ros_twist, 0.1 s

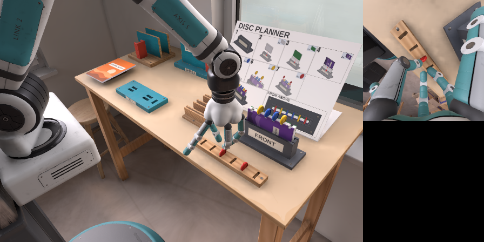R 477 -229 871, 0 -1 -100, 7 -100 1, 17, tips 0 -17 146, 113 -37 129, 10 13 146, -10 14 146, -113 -37 129. Camera 70 -624 1395, 44 65 -61, 78 -62 -10

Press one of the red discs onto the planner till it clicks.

twist: {linear: {x: 0.001, y: 0.001, z: -0.080}, angular: {x: 0.00, y: 0.00, z: 0.00}}
gripper: {position: 0.017}
thumb: {thumb_x: 0.000, thumb_y: 0.000, thumb_z: 0.000}
index: {index_x: 0.000, index_y: 0.000, index_z: 0.000}
middle: {middle_x: 0.000, middle_y: 0.000, middle_z: 0.000}
ring: {ring_x: 0.000, ring_y: 0.000, ring_z: 0.000}
little: {little_x: 0.000, little_y: 0.000, little_z: 0.000}
